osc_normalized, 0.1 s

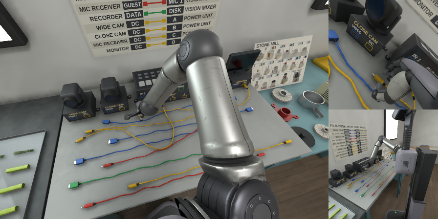R 535 -191 33, 6 16 -98, 94 -34 0, 14, tips 14 21 90, 14 58 91, 5 37 62, -8 34 56. Base. Head -35 52. Camera 113 -45 631, 50 -35 -79, -57 -82 0

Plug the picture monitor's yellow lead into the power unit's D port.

[0.008, -0.044, 0.006, 0.006, 0.000, -0.002, 0.66, 0.000, 0.000, 0.000, 0.000, 0.000, 0.000, 0.000, 0.000, 0.000, 0.000, 0.000, 0.000, 0.000, 0.000, 0.000, 0.000, 0.000]
